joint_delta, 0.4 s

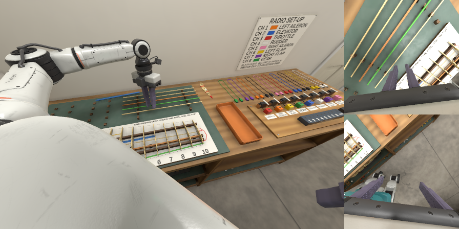R joints 131 60 -97 129 -56 98 -109, 297 -225 269, 0 0 -100, 0 -100 0, 128. L joints 85 69 -87 95 97 -91 29, 431 378 86, -11 -12 -99, 6 -99 11, 26. Torso joints 396. Base. Head 34 49. Camera 135 44 502, 55 37 -75, 56 -83 0

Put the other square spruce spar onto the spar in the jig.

L498404506395459496325500 B500500500
